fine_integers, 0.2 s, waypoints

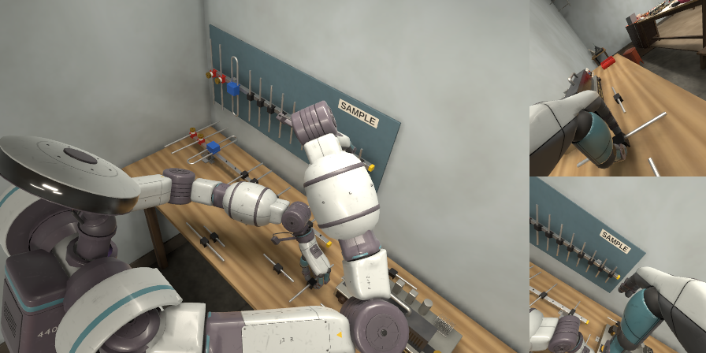R 688 -157 504, 0 0 -100, 100 0 0, 119, tips 21 -14 152, 30 130 154, 6 130 155. L 657 -215 43, 1 -5 -100, -1 100 -5, 10, tips 21 -35 153, 24 -76 155, 9 -54 93. Base. Camera 10 -599 1211, 51 52 -68, 74 -68 4
68792,-15722,50391,22188,22225,-65,11900,2128,-1358,15191,2994,12957,15361,574,13025,15452,65695,-21491,4273,-207,31317,-743,960,2133,-3524,15310,2371,-7634,15513,864,-5415,9280,0,0,0

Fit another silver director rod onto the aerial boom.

68768,-15714,50406,22186,22223,-65,11900,2124,-1353,15192,2996,12954,15362,572,13023,15453,66038,-19872,8074,-204,31278,-705,0,2531,-6887,14004,2967,-4422,14002,864,-5314,8884,15,-5,0
